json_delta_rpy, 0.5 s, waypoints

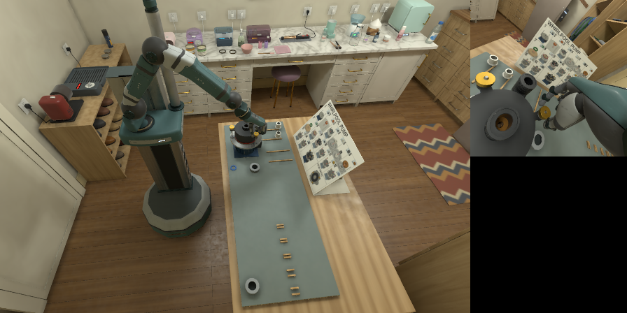R 173 583 1077, 0 0 -100, 22 98 0, 6, tips 0 32 124, 31 61 126, 7 45 69. Base. Camera 985 396 1921, -62 6 -78, 10 99 0

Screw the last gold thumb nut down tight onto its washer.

{"arm": {"position": {"x": 0.4, "y": -0.3, "z": 0.7}, "rotation": {"roll": 0.0, "pitch": -0.1, "yaw": -0.1}, "grip": 0.00, "thumb": {"thumb_x": 13.3, "thumb_y": 10.8, "thumb_z": -1.1}, "index": {"index_x": -8.5, "index_y": -11.7, "index_z": -3.5}, "middle": {"middle_x": 0.0, "middle_y": -0.1, "middle_z": -0.8}}}
